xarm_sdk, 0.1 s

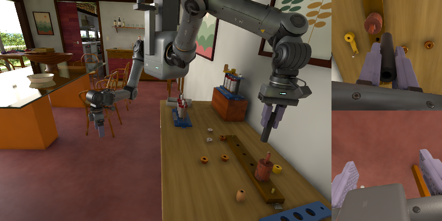R 461 43 784, 0 0 -100, 0 -100 0, 94. L 66 748 1059, 0 0 -100, 70 -71 0, 21. Base. Camera 621 970 1303, -51 -76 -40, -84 54 4
right.set_servo_cartesian([461.2, 42.7, 783.6, -180.0, 0.0, 0.0])
right.set_gripper_position(850)
left.set_servo_cartesian([65.8, 748.2, 1059.0, 179.8, 0.0, 44.5])
left.set_gripper_position(187)
base.move(0.0, 0.0, 0.0)

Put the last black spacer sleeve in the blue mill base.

right.set_servo_cartesian([461.2, 42.2, 783.5, -180.0, 0.0, 0.0])
left.set_servo_cartesian([65.9, 748.0, 1058.8, 179.8, 0.0, 44.4])
left.set_gripper_position(88)
base.move(-1.6, -9.8, 0.0)
